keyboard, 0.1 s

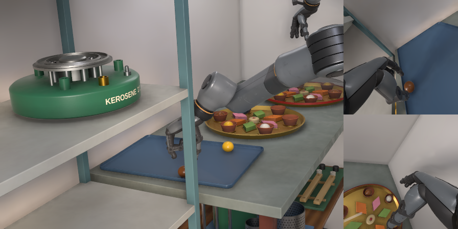R 518 319 2093, 0 100 -2, -19 2 98, 96, tips 17 -13 122, 29 106 123, 6 107 125, -18 107 121. L 0 500 1283, 0 100 0, 96 0 -26, 27, tips 17 -16 123, 26 -77 125, 6 -44 75, -13 -40 66. Base. Camera 568, -2 29 96, 100 7 0

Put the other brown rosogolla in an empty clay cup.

L> d1 f1 s1
